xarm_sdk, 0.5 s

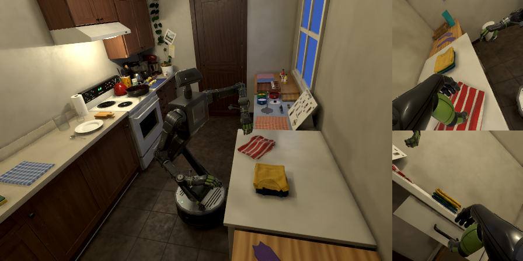R 389 -322 796, 74 27 -61, 58 21 79, 44, tips 15 18 124, 21 77 125, 4 77 125, -13 78 122, -28 80 110. L 410 130 974, -1 1 -100, -59 81 1, 51, tips 15 -14 125, 21 -80 125, 3 -81 126, -13 -81 122, -28 -83 110. Base. Camera 947 -1165 1795, -53 69 -49, 82 55 -11
right.set_servo_cartesian([389.3, -321.6, 796.5, 127.9, -0.1, 109.9])
right.set_gripper_position(392)
right.move_thumb(15.2, 17.6, 124.3)
right.move_index(21.3, 76.8, 125.4)
right.move_middle(4.1, 76.9, 125.2)
right.move_ring(-12.9, 77.6, 121.7)
right.move_little(-27.9, 79.8, 109.5)
left.set_servo_cartesian([409.8, 129.9, 973.8, 179.5, -0.2, -144.0])
left.set_gripper_position(453)
left.move_thumb(14.7, -14.0, 124.8)
left.move_index(21.3, -79.6, 125.5)
left.move_middle(3.5, -80.7, 125.7)
left.move_ring(-12.9, -80.9, 121.9)
left.move_little(-27.6, -83.2, 109.5)
base.move(0.0, 0.0, 0.0)

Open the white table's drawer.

right.set_servo_cartesian([417.6, -311.4, 781.1, 128.0, -0.1, 109.8])
right.set_gripper_position(364)
right.move_thumb(15.1, 18.7, 124.6)
right.move_index(21.3, 75.0, 125.4)
right.move_middle(4.1, 76.1, 125.2)
right.move_ring(-12.9, 75.4, 121.7)
right.move_little(-27.9, 77.9, 109.5)
left.set_servo_cartesian([410.1, 129.9, 973.7, 179.5, -0.1, -144.0])
left.set_gripper_position(452)
left.move_thumb(14.7, -13.7, 124.8)
left.move_index(21.3, -79.5, 125.5)
left.move_middle(3.5, -80.9, 125.7)
left.move_ring(-12.9, -80.3, 122.0)
left.move_little(-27.5, -83.2, 109.5)
